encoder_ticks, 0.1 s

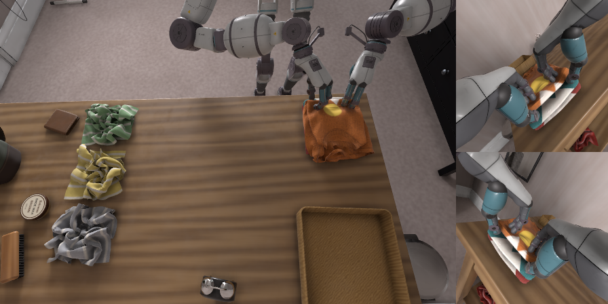R joints 57 36 -56 129 10 -73 47, 602 11 848, 24 10 -97, 89 37 26, 28, tips 21 34 154, 30 82 155, 6 82 155. L joints 57 56 -55 132 18 -59 51, 606 125 847, 24 -9 -97, -90 36 -26, 28, tips 22 -34 153, 30 -82 155, 6 -82 154. Torso joints 446. Base. Camera 1154 -291 1641, -41 -4 -91, 3 100 -6
2695,2456,1407,3516,2162,1216,2588,28,21,34,154,30,82,155,6,82,155,2697,2682,1422,3546,2249,1377,2632,28,22,-34,153,30,-82,155,6,-82,154,446,0,0,2048

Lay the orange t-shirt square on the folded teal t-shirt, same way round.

2696,2456,1407,3515,2162,1215,2588,26,21,36,154,30,82,155,6,81,155,2697,2682,1421,3544,2250,1377,2632,27,21,-35,153,30,-82,154,6,-82,154,446,0,0,2048
